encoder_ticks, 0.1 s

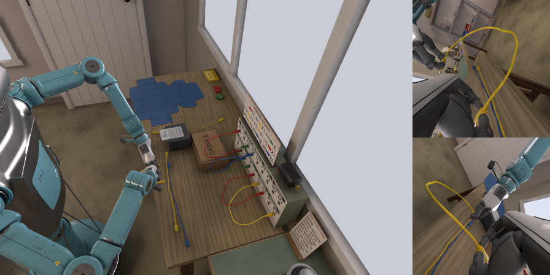R joints 68 40 -63 105 70 -58 -39, 537 -98 915, 41 -2 -91, 4 100 0, 2, tips 17 34 106, 19 58 108, 6 45 63. L joints 104 27 -130 95 73 -5 -11, 538 50 833, 39 -7 -92, -3 100 -9, 2, tips 17 -34 106, 18 -58 108, 7 -45 63. Torso joints 272. Base. Camera 515 -695 1800, 22 65 -73, 96 -29 3
2821,2508,1332,3241,2849,1394,1603,2,17,34,106,19,58,108,6,45,63,3235,2351,567,3125,2883,1991,1919,2,17,-34,106,18,-58,108,7,-45,63,272,0,0,2048

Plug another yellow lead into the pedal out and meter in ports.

2821,2508,1333,3238,2852,1394,1599,0,18,38,104,19,53,105,6,45,63,3235,2348,565,3123,2885,1992,1919,0,19,-45,101,20,-47,101,7,-44,64,272,12,-13,2048
